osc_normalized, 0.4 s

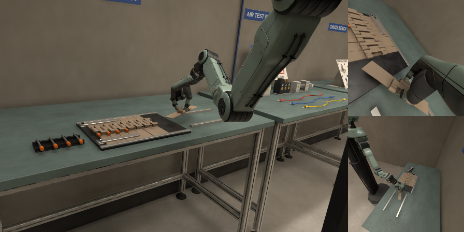R 624 -352 73, -3 -9 -100, 99 13 -4, 14, tips 20 34 148, 21 79 150, 8 54 76, -14 52 67. Camera -80 638 403, 57 -76 -30, -79 -62 7

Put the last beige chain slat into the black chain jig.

[0.067, 0.231, -0.003, 0.012, 0.001, 0.709, 1.00, 0.000, 0.000, 0.000, 0.000, 0.000, 0.000, 0.000, 0.000, 0.000, 0.000, 0.000, 0.000]
